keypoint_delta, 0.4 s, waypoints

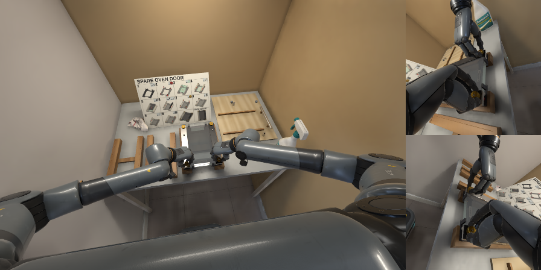R 83 710 348, 1 100 -1, -96 1 27, 13, tips 16 32 123, 25 61 125, 6 60 124, -13 41 57. L -82 710 324, 0 100 0, -78 0 -63, 13, tips 17 -32 123, 25 -62 125, 6 -61 124, -13 -42 57. Base. Camera 760, 0 82 57, 100 0 0

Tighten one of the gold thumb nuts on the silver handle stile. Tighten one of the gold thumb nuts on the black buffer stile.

R499500498482501497515500508t503520493i499487496m500491496r500501499 L497500502507500516496500482t502482494i499510497m500508497r500500500 B500500500
